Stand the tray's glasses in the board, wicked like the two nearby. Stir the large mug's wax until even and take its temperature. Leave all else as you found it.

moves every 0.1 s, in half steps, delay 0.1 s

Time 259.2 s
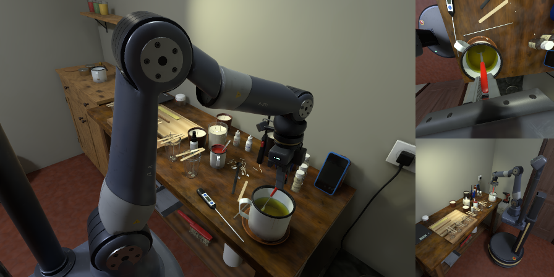C532 R555610369505600495561501580016e482519337

R535522477523500528500
R533526478522500526500
R528530481519500526500
R523526485516500521500
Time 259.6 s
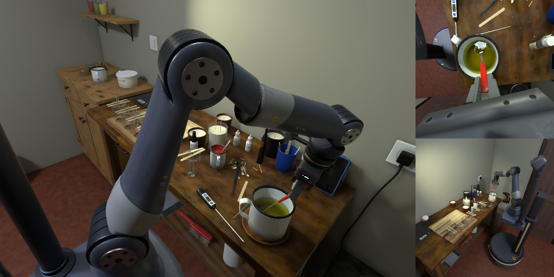C532 R562615365486599510560501580016e497524336

R517520489513500516500
R508514494508500512500
R505508497504500507500
R503504498
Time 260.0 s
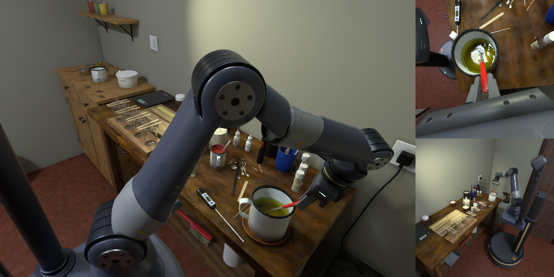C532 R567620362472594521560500580016e508530335

R499502498501500502520
hold
R499500498
R499498498
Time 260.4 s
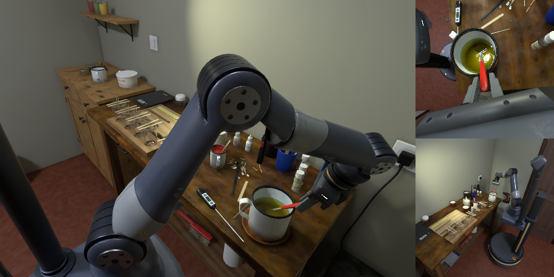C532 R567621362469593522560501580028e509531335

hold
hold
R507470493
R511442491
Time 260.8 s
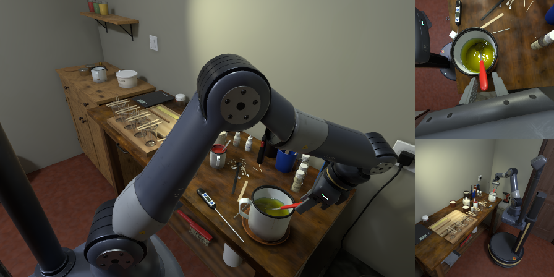C532 R567621361470593522560501580036e509531335

R491436508499502498500
R460448534496504498465
R432472550493508493500
R417498555489512488500
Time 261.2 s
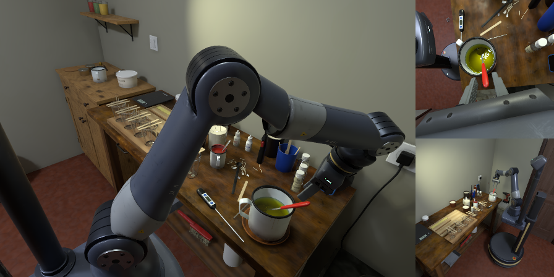C532 R567610363471593522561501579036e503527335

R408510556487514487500
R410510555487516487500
R408510556487516487500
R407512555487516487500
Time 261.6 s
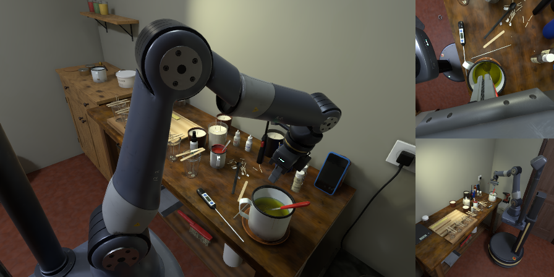C532 R547610376482597515569502572000e485519337

R408514554487516487500
R410516553487516487500
R411526550488514489500
R412538544489512491500
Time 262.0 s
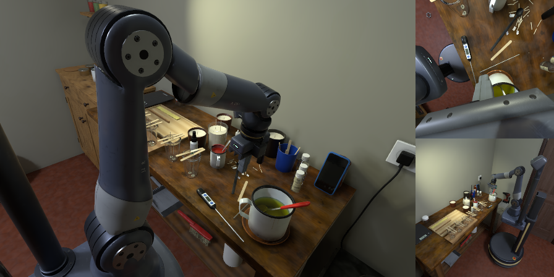C532 R526613388494600506578501563000e471516337

R420558532493510493500
R428574519
R442588510500502500500
R456596505
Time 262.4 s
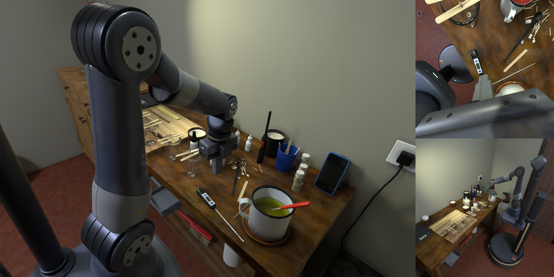C532 R509625395500600500582500558000e468516340

R477582501
R492562498
R499534498
hold
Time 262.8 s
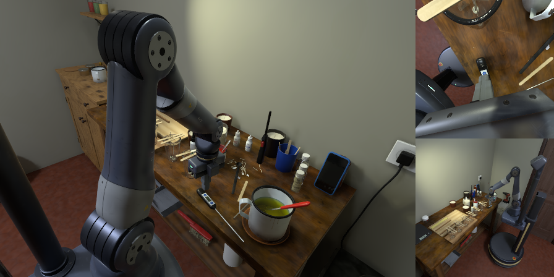C532 R503643396500600500582500557000e473519349

hold
hold
hold
hold
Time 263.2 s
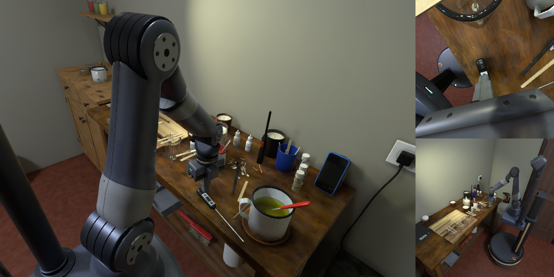C532 R502644395500600500582500557000e474520350

hold
R499510498
R501522497500502500500
R501524497
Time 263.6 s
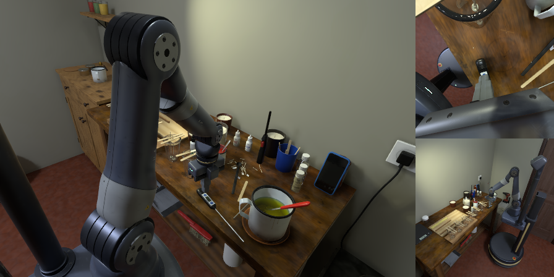C532 R502645395500600500582500557000e474520351

R501518497
R500512500
R500508500
R500506500
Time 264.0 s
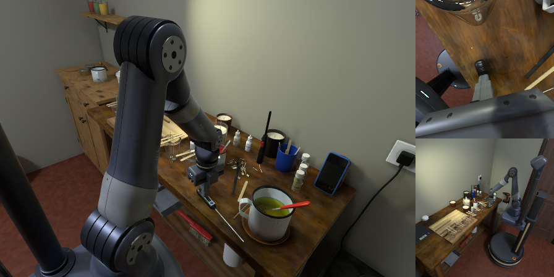C532 R502649395500600500582501557000e477521354

hold
hold
hold
R499496498
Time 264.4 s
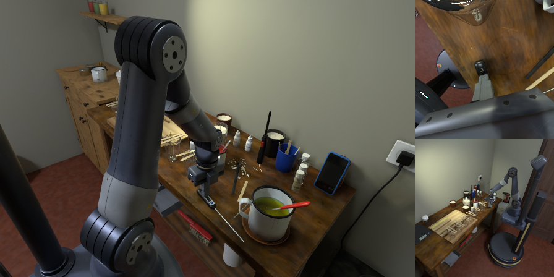C532 R503649395500600500582500557000e477521354

R501488497500500500540
R501484497500500500540
R499484498500500500540
R500488500500500500534
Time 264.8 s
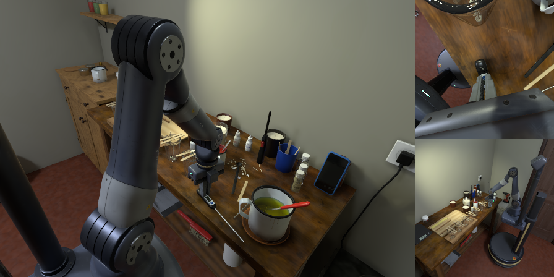C532 R503648395500600500582501557011e476521353

R500492500
hold
hold
R502498499
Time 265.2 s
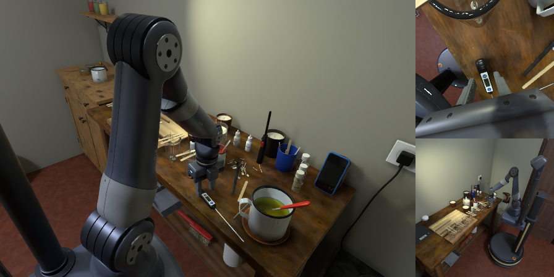C532 R502646395500600499582500557045e475520352

hold
hold
hold
hold
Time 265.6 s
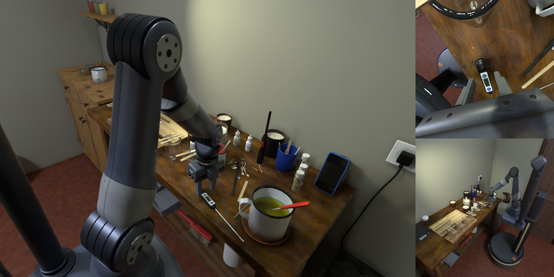C532 R503646395500600499582501557045e475520352

hold
hold
R499518498501500502500
R499534498502500503500
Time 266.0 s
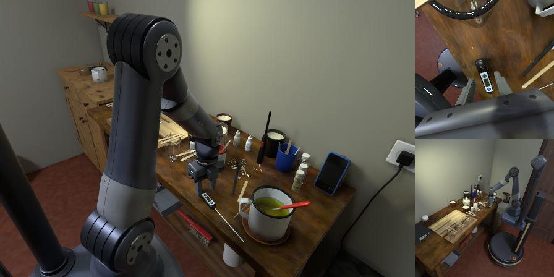C532 R503646395500600499582501557045e475520352

R500534500
R502520499
R501512497
R499506498
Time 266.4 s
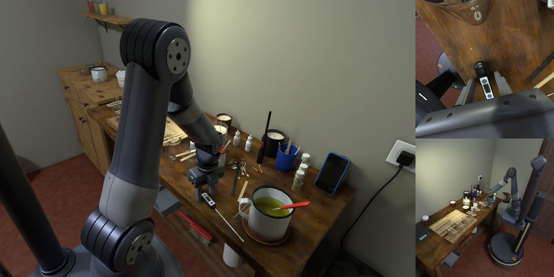C532 R502652396498600500582501557045e478522356

hold
hold
R502500499500500500469
hold
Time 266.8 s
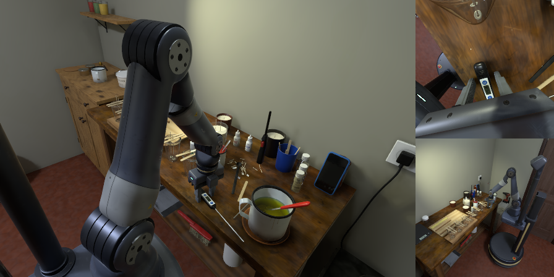C532 R502653396498600500582501557045e479523357

hold
hold
hold
hold
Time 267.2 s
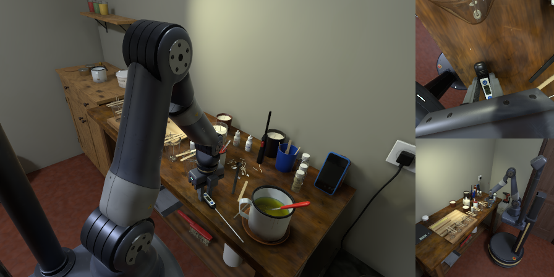C532 R503653396498600500582501557024e479523357

hold
hold
R499470498
R501438497502502499500
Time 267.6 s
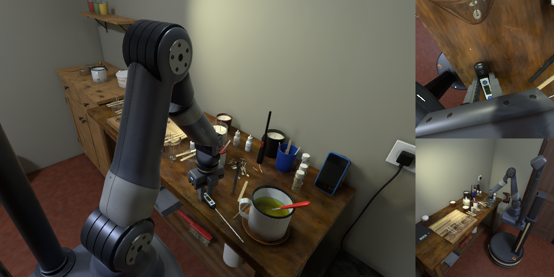C532 R503653396498600500582501557023e479523357

R500412493506510498500
R502398492512516497500
R503394491514522496500
R504398488515524497500
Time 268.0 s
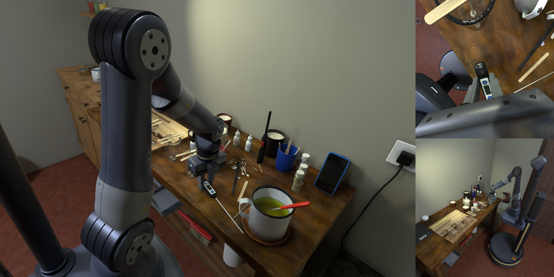C532 R503636395500600505586497551023e469517342

R503416491512522497500
R503440493509516496500
R501468497506508498500
hold
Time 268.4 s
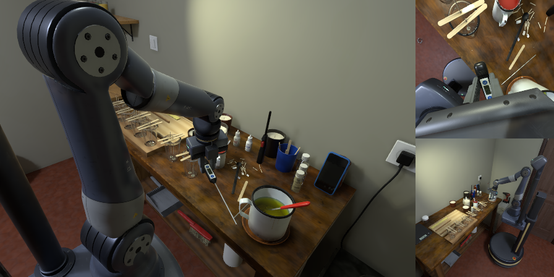C532 R503619393504599513592491538023e459515326

R502500499
hold
hold
hold
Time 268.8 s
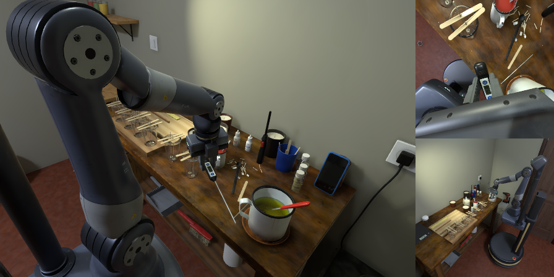C532 R503616393505599515593490536023e458515325

hold
hold
hold
R520490501504508499500
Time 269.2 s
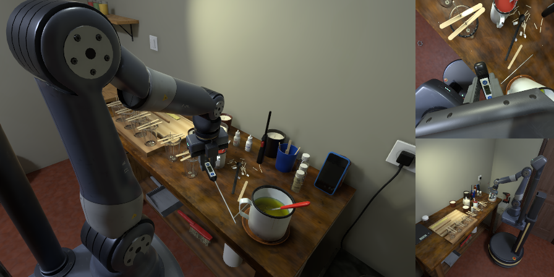C532 R503616393505599515593490536023e458515325

R542480501511518498500
R558474500517526496500
R568470501520528494500
R573466502520530494500
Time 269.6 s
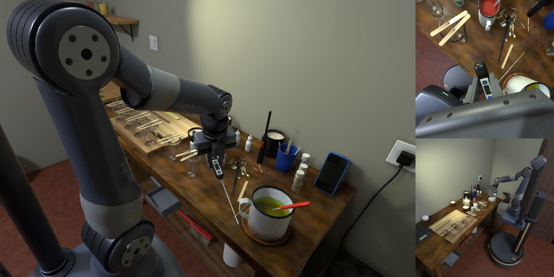C532 R509614393507598520596488527023e457515325

R574464503521530496500
R573466502521530496500
R574466499520532494500
R574466499520532494500
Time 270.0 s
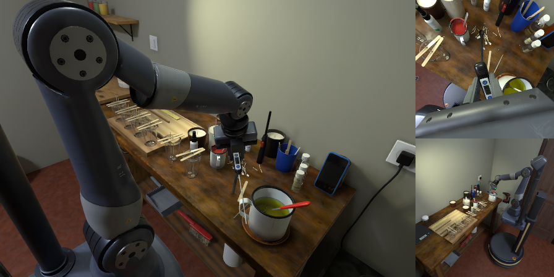C532 R527606394517593534598482499023e458515326

R575466501521530496500
R575466501521530496500
R574464499521532496500
R574464499520532494500
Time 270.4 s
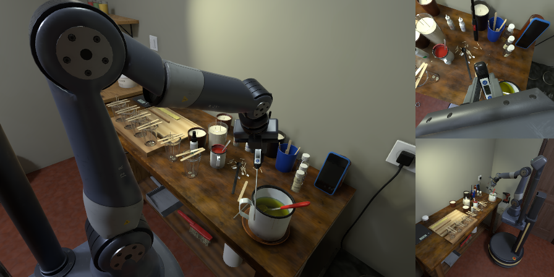C532 R543599395529586542595481473023e460515327

R574466499520530494500
R574464499521530496500
R571472498521530496500
R559506499517526493500
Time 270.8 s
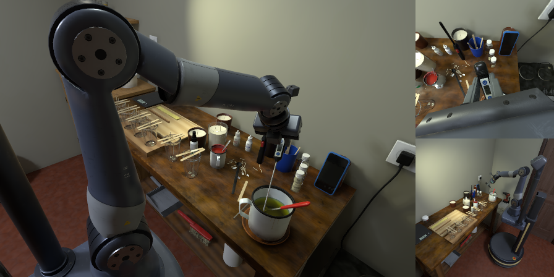C532 R559591395542578546585484450023e465515330

R542544498512518497500
R521562498506510498500
R504568495
R496556493
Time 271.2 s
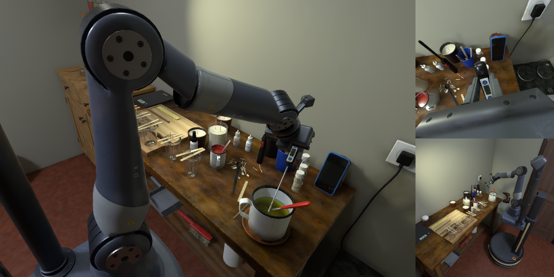C532 R569598394551573547576488436023e472516333

R494544492
R493538490
R493534490
R496520493
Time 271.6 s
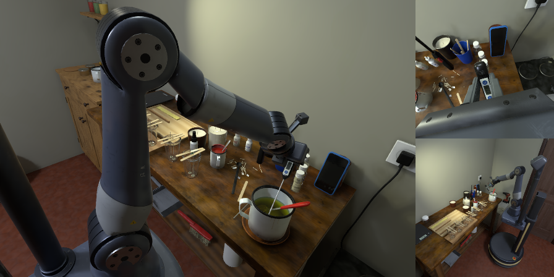C532 R568608393551572547576487436023e476517335

hold
hold
hold
hold
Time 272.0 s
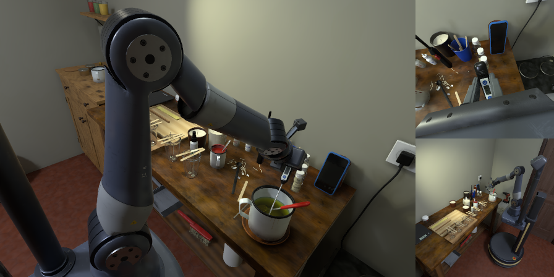C532 R567611392551572546576487436023e477517335

hold
hold
hold
hold
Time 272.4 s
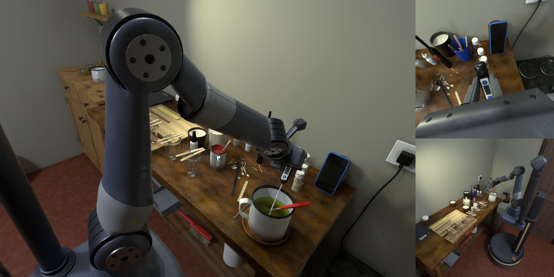C532 R567611392551572546576487436023e477517335

hold
hold
hold
hold
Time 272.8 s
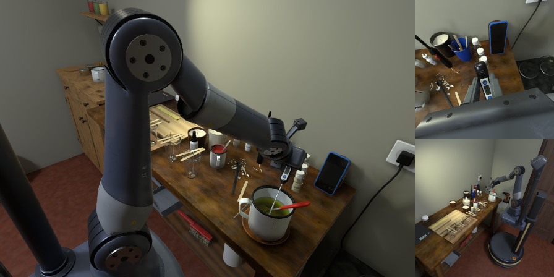C532 R567611392551572546576487436023e477517335

hold
hold
hold
hold
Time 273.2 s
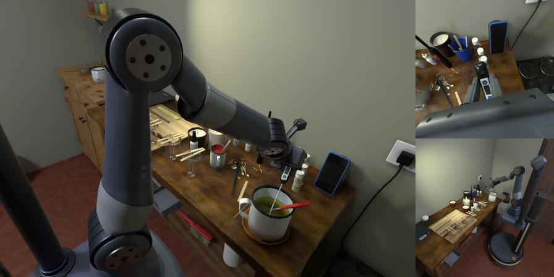C532 R567611392551572546576487436023e477517335

hold
hold
hold
hold
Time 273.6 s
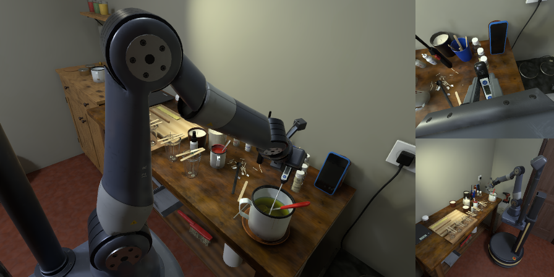C532 R567611392551572546576487436023e477517335

hold
hold
hold
hold
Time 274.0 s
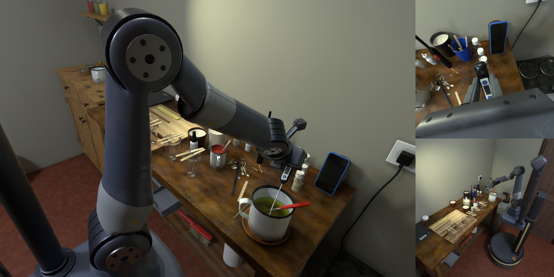C532 R567611392551572546576487436023e477517335

hold
hold
hold
hold
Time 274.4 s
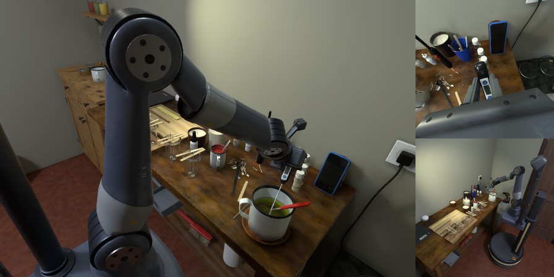C532 R567611392551572546576487436023e477517335

hold
hold
hold
hold
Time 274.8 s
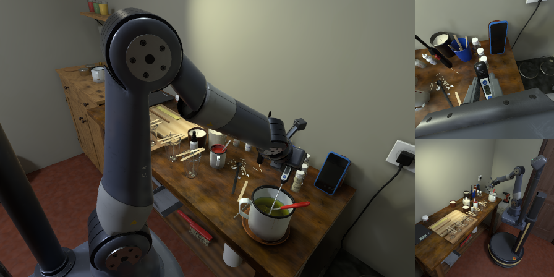C532 R567611392551572546576487436023e477517335

hold
hold
hold
hold
